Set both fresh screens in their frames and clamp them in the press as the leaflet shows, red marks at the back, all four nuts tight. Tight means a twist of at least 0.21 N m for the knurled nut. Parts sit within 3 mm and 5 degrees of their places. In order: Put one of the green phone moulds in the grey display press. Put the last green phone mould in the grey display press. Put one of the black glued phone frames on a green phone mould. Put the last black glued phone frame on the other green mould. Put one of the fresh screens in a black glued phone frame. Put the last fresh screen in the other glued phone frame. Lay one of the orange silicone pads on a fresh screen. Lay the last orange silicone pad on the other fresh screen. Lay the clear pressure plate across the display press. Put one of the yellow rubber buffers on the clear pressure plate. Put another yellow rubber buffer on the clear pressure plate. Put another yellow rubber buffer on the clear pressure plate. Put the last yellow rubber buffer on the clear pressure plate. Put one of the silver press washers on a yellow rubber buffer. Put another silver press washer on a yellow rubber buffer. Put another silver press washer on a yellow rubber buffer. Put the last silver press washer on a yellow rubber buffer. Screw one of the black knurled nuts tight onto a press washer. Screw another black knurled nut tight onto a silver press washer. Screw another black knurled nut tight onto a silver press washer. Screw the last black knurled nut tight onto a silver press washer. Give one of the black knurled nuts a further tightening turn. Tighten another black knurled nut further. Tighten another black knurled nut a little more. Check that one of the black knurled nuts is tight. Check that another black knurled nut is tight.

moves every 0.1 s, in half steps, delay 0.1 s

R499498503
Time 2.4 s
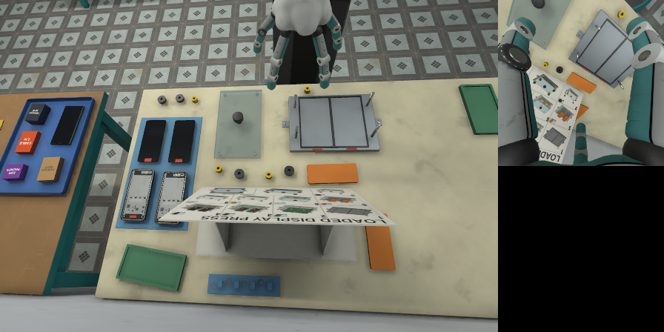C566 R514609368500600500594500465158t500410647i585472647m553573647r447573647l415472647e526496455

Ri502499499l498499499
Ri510497495l490497495
Ri519494489l481494489
Ri518494489l482494489
Ri516495489l484495489
Ri512496491l488496491
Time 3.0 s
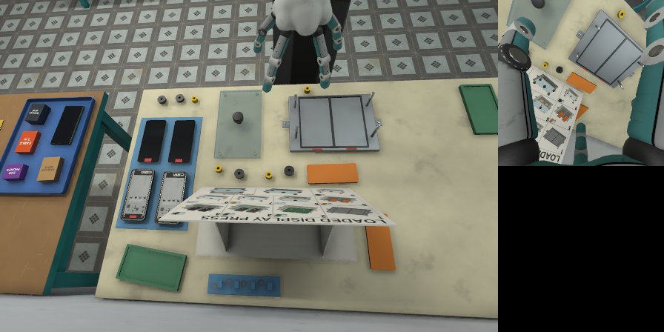C566 R514609367500600500594500465158t500410647i605466636m553573647r447573647l395466636e526496455

hold
hold
R499500503
R511508503t500504500m498497500r502497500
R526518506500498500500t500507500m496494500r504494500
R547524507500496500500t500510500m494492500r506492500
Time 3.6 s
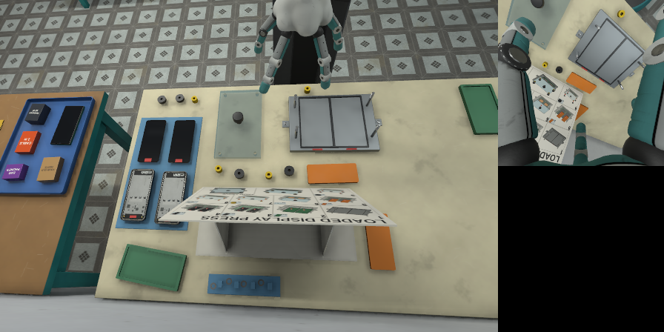C566 R516610368500600500594500466158t500412647i613463629m552571647r448571647l387463629e526496455

R567524507500496500500t500510500m494492500r506492500
R586524509499494498500t500509500m494492500r506492500
R596524510499494498500t500507500m494491500r506491500
R599524511499494498500t500505500m494491500r506491500
R600524510499492498500t500505500m494492500r506492500
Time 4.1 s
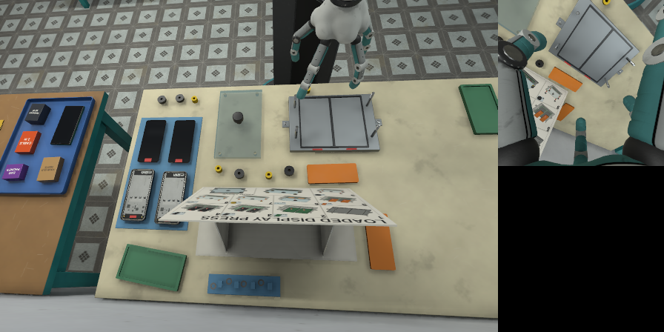C566 R541618369500600500596501471126t500428647i613463629m541556647r459556647l387463629e531496452

R600522508499492498500t500506500m497497500r503497500
R600522508499494498500t500507500m497497500r503497500
R600522510499494498500t500499500m498497500r502497500
R600522510499494498500t500512500i498501502m491487499r509487499l502501502
R600524510501494497500t500499500i500500499m500499500r500499500l500500499
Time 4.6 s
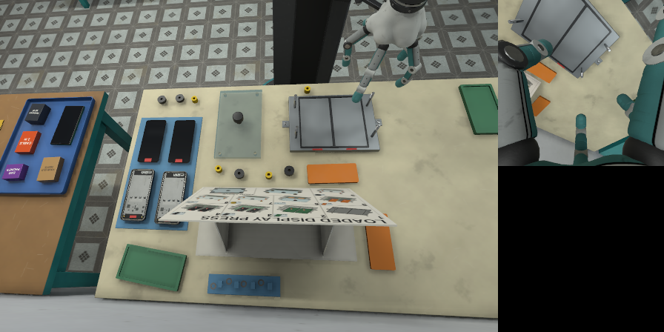C566 R566624371499600500597501477113t500433647i613463629m537551647r463551647l387463629e539499446

R600524508501492497500t500502500i500500499l500500499
R598524509499492498500t500499499i501500499m504505500r496505500l499500499
R600526508499494498500t500501500m502503500r498503500
R600526508499494498500t500501500
R598528509499494498500
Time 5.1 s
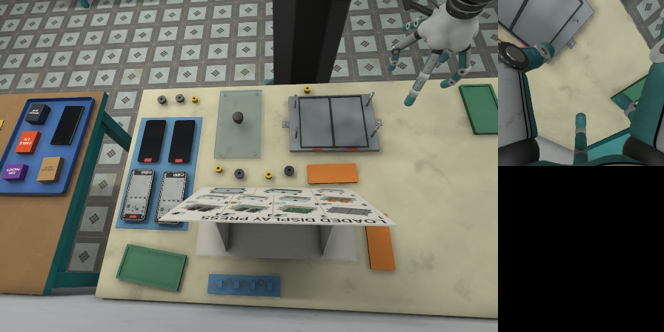C566 R594631373499600500598501483109t500437647i613464629m537550647r463550647l387464629e553505439

R598528509499492498500
R598530509501492497500
R597532507501494497500
R595534508499494498500
R595538508499494498500
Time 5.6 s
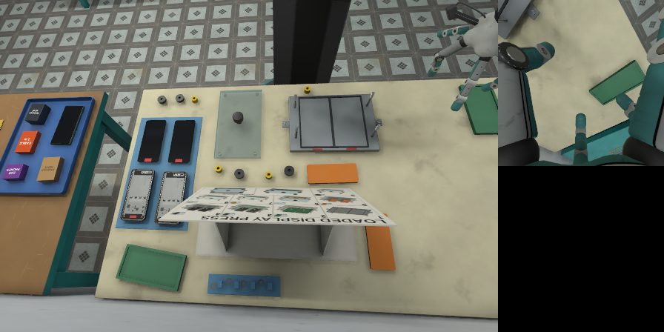C566 R624641376500600500599501490110t500437647i613464629m537551647r463551647l387464629e568515433

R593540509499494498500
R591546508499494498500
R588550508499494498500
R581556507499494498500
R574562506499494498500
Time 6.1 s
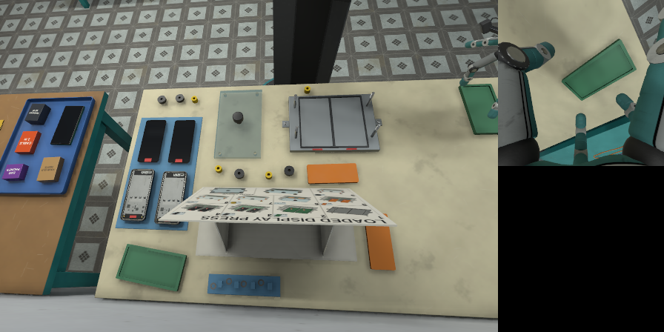C566 R647653377499600500600501495110t500437647i613464629m537551647r463551647l387464629e585531429

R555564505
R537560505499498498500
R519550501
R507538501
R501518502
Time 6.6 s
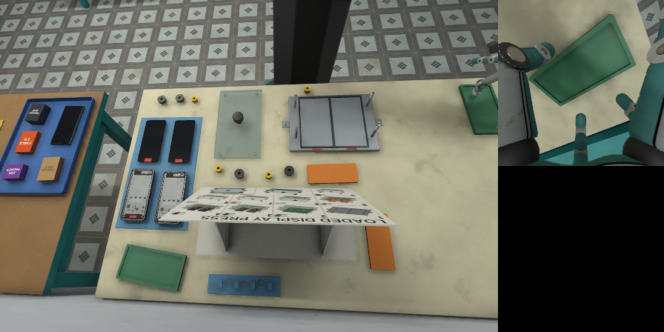C566 R659670378499600500600501497110t500437647i613464629m537551647r463551647l387464629e593545427

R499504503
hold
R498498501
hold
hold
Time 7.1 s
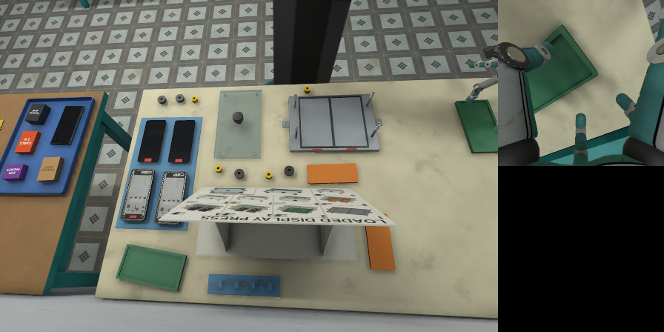C566 R659671378500600500600500497110t500437647i613464629m537551647r463551647l387464629e593546427

R494494492
R489490479500498500500
R484490466
R481494456
R479498452500498500500
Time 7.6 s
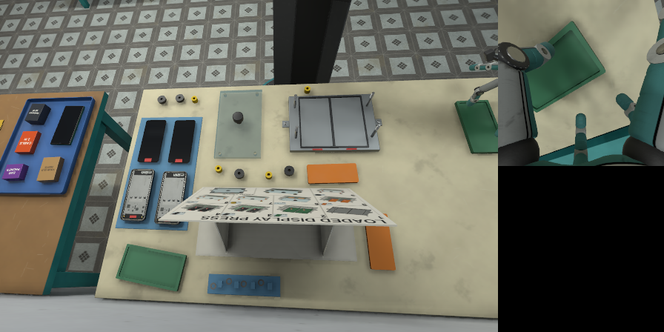C566 R657670372500600500600500498110t500437647i613464629m537551647r463551647l387464629e591547424

R479500457
R483504468
R489504479
R494504489
hold
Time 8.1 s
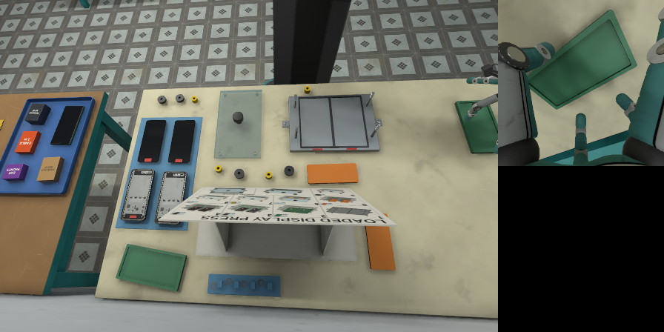C566 R653671363500600500600500499110t500437647i613464629m537551647r463551647l387464629e590550419

hold
hold
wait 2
R497494504
hold
R497496504
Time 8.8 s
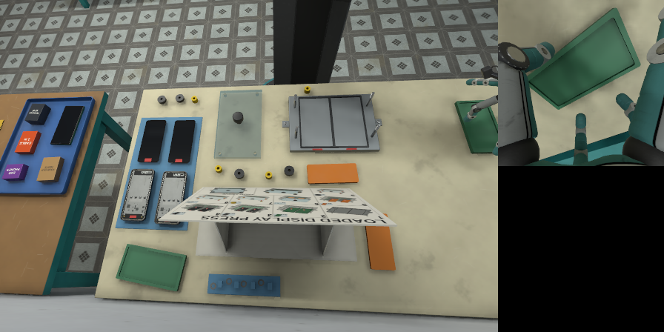C566 R653671363500600500600500499110t500437647i613464629m537551647r463551647l387464629e590550420

hold
hold
R498512501
R500524500
R500526500
